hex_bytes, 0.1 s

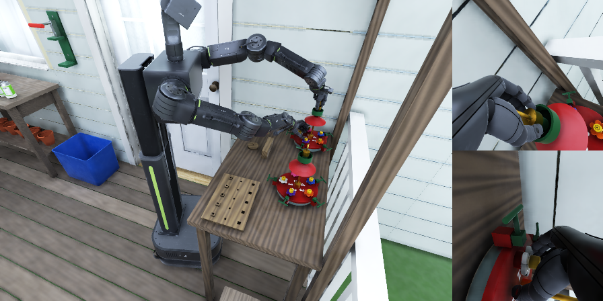R 413 725 1046, 69 70 -18, 30 -5 95, 44, tips 9 13 104, 14 70 105, 3 69 105, -10 70 102, -23 71 92. L 450 544 1028, 0 100 0, -70 0 -71, 18, tips 14 -24 104, 19 -55 105, 5 -55 105, -8 -34 54, -18 -32 49. Base. Camera 774, 0 62 78, 100 0 0

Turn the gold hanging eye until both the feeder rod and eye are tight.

8008008008008008006F78008008008008008008008008008008008008008008007FB8077F97F380EA9AF4E7FF7E77FF8008008008008008008008008007FE7FF7F3800800800
